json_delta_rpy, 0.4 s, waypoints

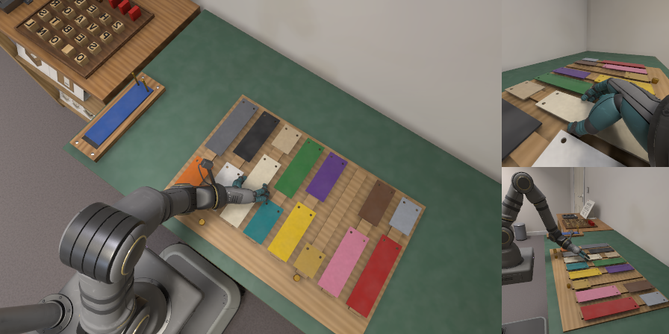R 478 -35 873, 72 3 -69, 14 -98 11, 50, tips 13 8 105, 18 67 105, 3 75 105. Base. Camera 246 -152 1702, 30 17 -94, 58 -81 4

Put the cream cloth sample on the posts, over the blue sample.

{"arm": {"position": {"x": 0.2, "y": 0.6, "z": 64.5}, "rotation": {"roll": 0.0, "pitch": -0.1, "yaw": -0.1}, "grip": 0.42, "thumb": {"thumb_x": 0.2, "thumb_y": 6.8, "thumb_z": -0.1}, "index": {"index_x": 0.0, "index_y": -2.2, "index_z": 0.0}, "middle": {"middle_x": 0.8, "middle_y": -8.0, "middle_z": -1.0}}, "base": {"forward": 0.1, "left": 0.4, "turn_left": 0.0}}
